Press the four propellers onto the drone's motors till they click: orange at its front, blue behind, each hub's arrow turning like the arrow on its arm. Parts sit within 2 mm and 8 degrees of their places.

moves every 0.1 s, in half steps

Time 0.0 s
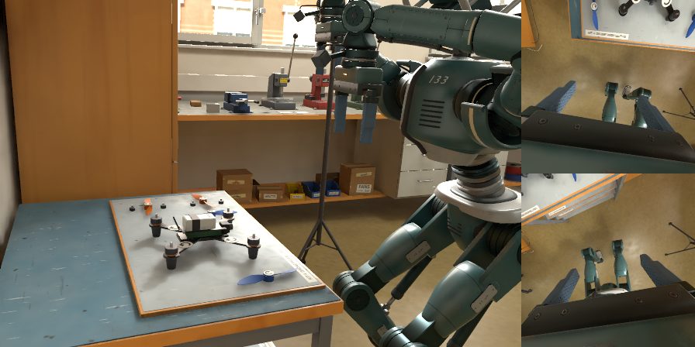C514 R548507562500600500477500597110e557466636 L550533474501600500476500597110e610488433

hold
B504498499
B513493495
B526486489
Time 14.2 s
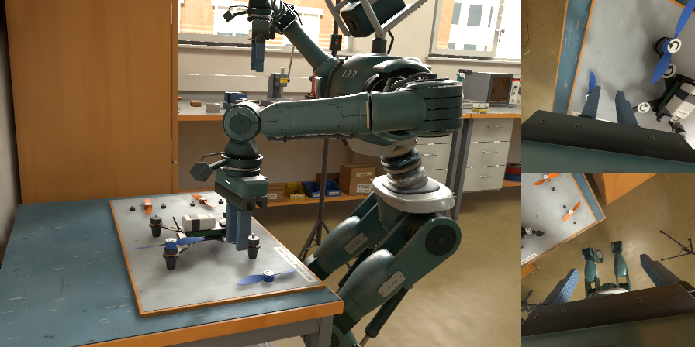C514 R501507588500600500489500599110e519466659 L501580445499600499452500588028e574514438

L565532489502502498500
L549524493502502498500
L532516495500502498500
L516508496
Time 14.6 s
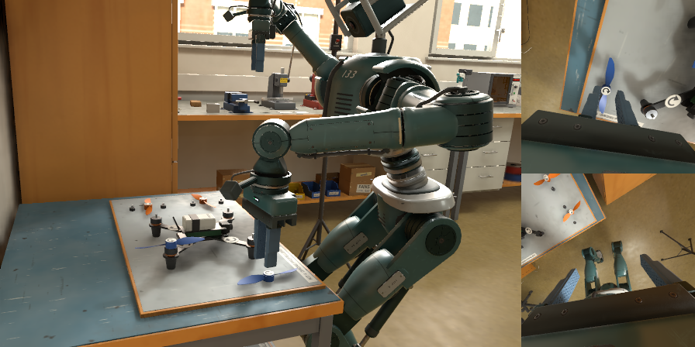C514 R501507588500600500489500599110e519466660 L512585443500600500453500588028e585517437

hold
L500500500
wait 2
L504512502
L506526501
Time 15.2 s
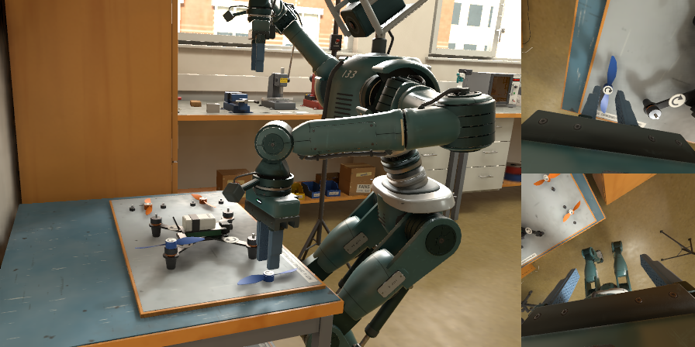C514 R501507588500600500489500599110e519466659 L512586443500600500453500588028e585518437

L506532501
L502530500
L500516500
L500506500
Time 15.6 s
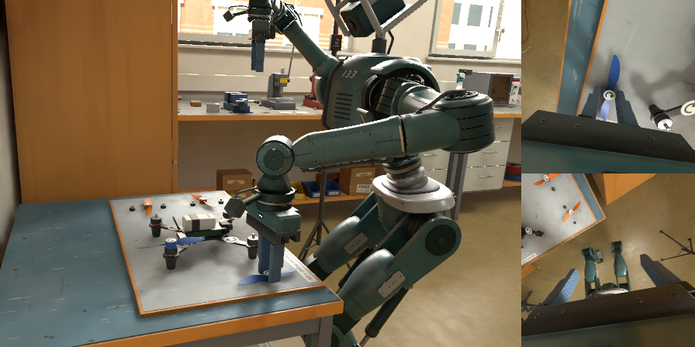C514 R501507588500600500489500599110e519466659 L513592443500600500453500588028e585518437

hold
L500500500500500500472
hold
hold
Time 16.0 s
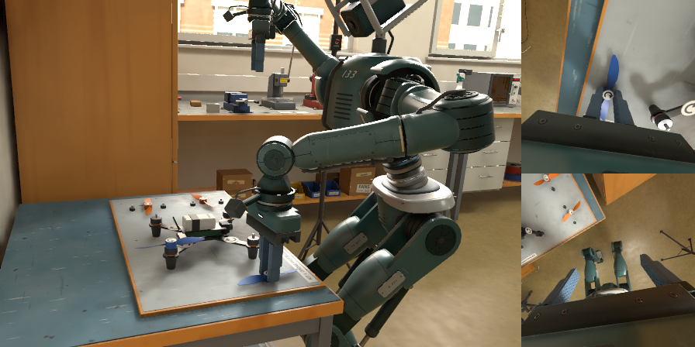C514 R501507588500600500489500599110e519466659 L513592443500600500453500588020e585518437

hold
hold
hold
L500484500
L500464500500498500500
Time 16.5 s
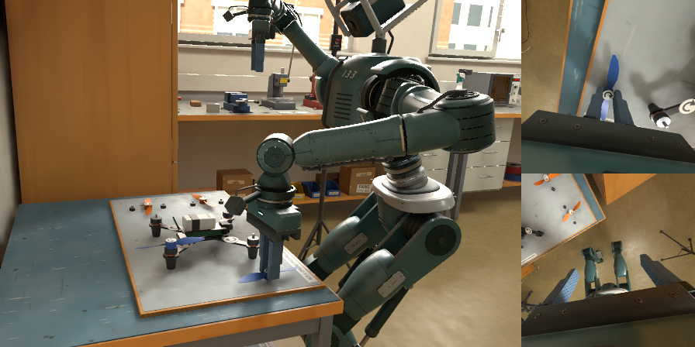C514 R501507588500600500489500599110e519466659 L513590443500600500453500588019e585518437

L498438502500490500500
L495420507500482500500
L480424516500478500500
L461444530500476500500
